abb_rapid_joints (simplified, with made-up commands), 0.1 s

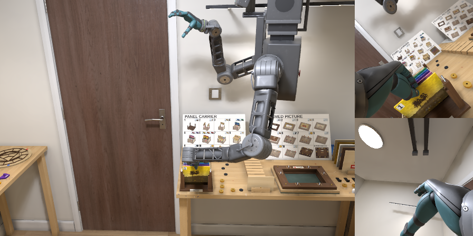R joints 61 7 -34 119 19 -56 50, 503 92 879, 53 77 -34, 48 6 88, 96, tips 15 -12 123, 21 106 124, 4 106 125, -13 107 122. L joints -5 33 -19 89 91 -60 -92, 383 184 142, 8 -32 -94, -15 93 -33, 1, tips 16 -38 125, 21 -55 125, 4 -53 126, -13 -52 122. Torso joints 700. Base. Camera -78 1636 992, 34 -87 -35, -94 -35 -3
T_ROB_R: MoveAbsJ [60.7,7.0,-33.9,119.2,19.1,-56.2,50.1], v10, fine, tool0;
T_ROB_R: g_MoveTo 96.0;
T_ROB_R: Set_thumb [15.0,-12.1,123.1];
T_ROB_R: Set_index [21.1,105.7,124.2];
T_ROB_R: Set_middle [4.0,106.3,125.3];
T_ROB_R: Set_ring [-12.5,106.7,121.6];
T_ROB_L: MoveAbsJ [-5.2,33.5,-18.7,88.8,90.9,-59.6,-92.0], v10, fine, tool0;
T_ROB_L: g_MoveTo 0.9;
T_ROB_L: Set_thumb [15.7,-38.4,124.7];
T_ROB_L: Set_index [20.9,-55.4,125.3];
T_ROB_L: Set_middle [4.2,-53.3,125.7];
T_ROB_L: Set_ring [-13.0,-51.8,121.7];
Set_torso [699.7];
Set_base [0.0,0.0,0.0];

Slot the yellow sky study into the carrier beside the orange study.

T_ROB_R: Set_thumb [14.9,-12.0,123.1];
T_ROB_L: MoveAbsJ [-5.2,28.9,-14.8,79.1,101.6,-64.5,-107.4], v400, fine, tool0;
T_ROB_L: g_MoveTo 0.0;
T_ROB_L: Set_thumb [16.1,-43.1,123.5];
T_ROB_L: Set_index [20.7,-52.9,124.4];
T_ROB_L: Set_middle [4.3,-51.5,124.8];
T_ROB_L: Set_ring [-12.8,-50.9,121.3];
